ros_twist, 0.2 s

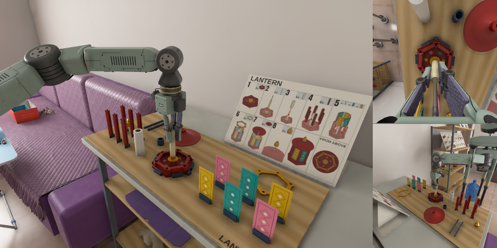R 682 -405 128, 0 0 -100, 96 -29 0, 16. Base. Camera 116 -719 480, 82 38 -43, 42 -91 0

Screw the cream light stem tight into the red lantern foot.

twist: {linear: {x: 0.000, y: 0.000, z: 0.000}, angular: {x: 0.00, y: -0.01, z: -2.05}}
gripper: {position: 0.000}
cmd_vel: {linear: {x: 0.000, y: 0.000}, angular: {z: 0.00}}
